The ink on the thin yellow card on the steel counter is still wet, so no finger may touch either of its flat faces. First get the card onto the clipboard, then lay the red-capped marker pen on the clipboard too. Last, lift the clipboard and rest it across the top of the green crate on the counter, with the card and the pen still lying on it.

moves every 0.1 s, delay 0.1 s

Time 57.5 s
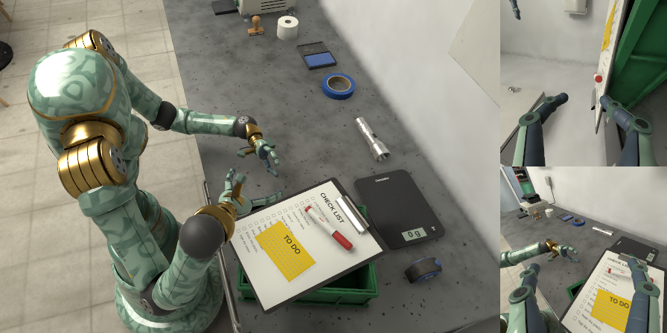C554 R506640341547537580586500450083t500450596i500549597e460682304 L519685384546491411499599489031t500521596i500480597e440695436

L486481545503494513500
L486481544503494513500
L487483542503495512500
L489485535503495510500
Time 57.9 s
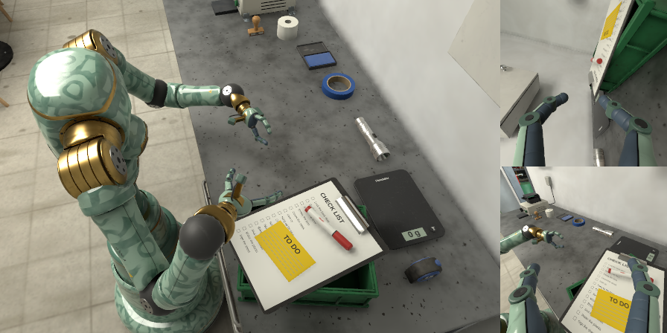C554 R506640341547537580586500450083t500450596i500549597e460682304 L514678404554505416481598494030t500521596i500480597e433692456

L492489526502496508500
L494493516501498505500
hold
hold
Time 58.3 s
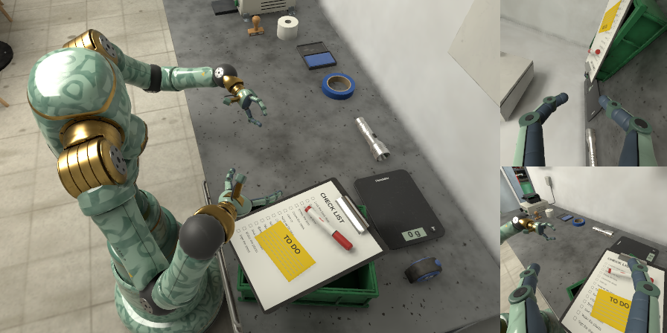C554 R506640341547537580586500450083t500450596i500549597e460682304 L511674414557513419471596496030t500521596i500480597e429686466

hold
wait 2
L500500500
hold
L499499500
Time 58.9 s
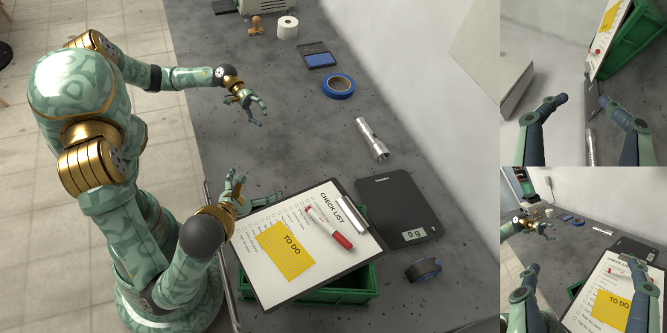C554 R506640341547537580586500450083t500450596i500549597e460682304 L511674413557513419471596495030t500521596i500480597e429686466

hold
hold
hold
hold
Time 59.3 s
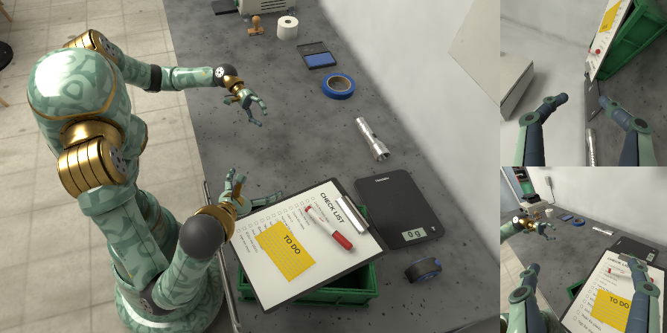C554 R506640341547537580586500450083t500450596i500549597e460682304 L511674413557513419471596496030t500521596i500480597e429686466

hold
hold
hold
hold
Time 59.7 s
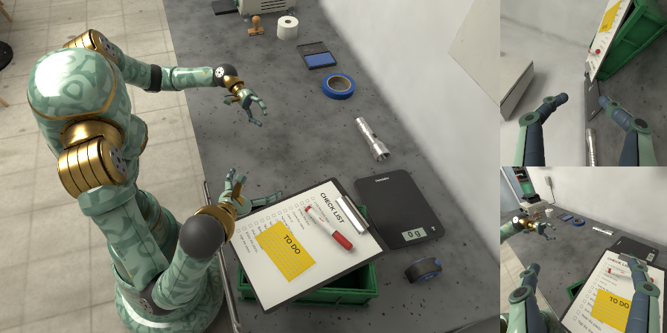C554 R506640341547537580586500450083t500450596i500549597e460682304 L511674413557513419471596496030t500521596i500480597e429686466

done
